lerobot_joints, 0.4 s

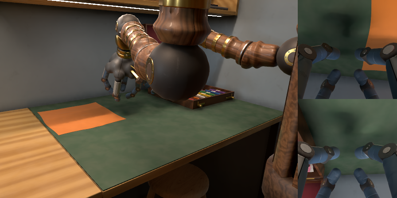R joints -27 7 9 98 -2 -79 -38, 678 -45 78, 42 12 -90, 49 80 34, 45, tips 0 -33 179, 32 0 179, 0 32 179, -32 0 179. L joints 14 -1 -25 106 -1 -79 -26, 646 133 77, 44 -7 -89, -71 58 -40, 44, tips 0 32 179, 32 0 179, 0 -32 179, -32 0 179. Torso joints 528. Base. Camera -223 471 324, 85 -46 -28, -47 -88 3
{"right_j1.pos": -26.9, "right_j2.pos": 6.7, "right_j3.pos": 8.8, "right_j4.pos": 98.5, "right_j5.pos": -2.1, "right_j6.pos": -78.9, "right_j7.pos": -37.8, "right_grip.pos": 23, "right_thumb_x.pos": 0.0, "right_thumb_y.pos": -32.6, "right_thumb_z.pos": 178.6, "right_index_x.pos": 31.6, "right_index_y.pos": 0.3, "right_index_z.pos": 178.7, "right_middle_x.pos": 0.2, "right_middle_y.pos": 31.9, "right_middle_z.pos": 178.6, "right_ring_x.pos": -31.7, "right_ring_y.pos": 0.2, "right_ring_z.pos": 178.8, "left_j1.pos": 14.2, "left_j2.pos": -0.6, "left_j3.pos": -25.2, "left_j4.pos": 106.4, "left_j5.pos": -1.0, "left_j6.pos": -78.9, "left_j7.pos": -25.8, "left_grip.pos": 23, "left_thumb_x.pos": 0.0, "left_thumb_y.pos": 32.0, "left_thumb_z.pos": 178.6, "left_index_x.pos": 31.9, "left_index_y.pos": 0.2, "left_index_z.pos": 178.9, "left_middle_x.pos": 0.0, "left_middle_y.pos": -31.7, "left_middle_z.pos": 178.5, "left_ring_x.pos": -31.9, "left_ring_y.pos": 0.2, "left_ring_z.pos": 178.9, "t1.pos": 527.8, "forward.pos": 0.0, "left.pos": 0.0, "turn_left.pos": 0.0}

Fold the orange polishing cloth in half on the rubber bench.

{"right_j1.pos": -33.7, "right_j2.pos": 14.4, "right_j3.pos": 9.5, "right_j4.pos": 88.7, "right_j5.pos": -3.1, "right_j6.pos": -83.7, "right_j7.pos": -31.8, "right_grip.pos": 27, "right_thumb_x.pos": 0.0, "right_thumb_y.pos": -36.2, "right_thumb_z.pos": 178.6, "right_index_x.pos": 35.8, "right_index_y.pos": 0.3, "right_index_z.pos": 178.7, "right_middle_x.pos": 0.2, "right_middle_y.pos": 35.8, "right_middle_z.pos": 178.6, "right_ring_x.pos": -36.2, "right_ring_y.pos": 0.2, "right_ring_z.pos": 178.8, "left_j1.pos": 18.8, "left_j2.pos": 2.2, "left_j3.pos": -20.0, "left_j4.pos": 103.5, "left_j5.pos": 4.9, "left_j6.pos": -86.1, "left_j7.pos": -34.4, "left_grip.pos": 26, "left_thumb_x.pos": 0.0, "left_thumb_y.pos": 35.0, "left_thumb_z.pos": 178.6, "left_index_x.pos": 35.1, "left_index_y.pos": 0.2, "left_index_z.pos": 178.9, "left_middle_x.pos": 0.0, "left_middle_y.pos": -36.2, "left_middle_z.pos": 178.5, "left_ring_x.pos": -35.9, "left_ring_y.pos": 0.2, "left_ring_z.pos": 178.9, "t1.pos": 527.8, "forward.pos": -0.1, "left.pos": 0.0, "turn_left.pos": 0.0}
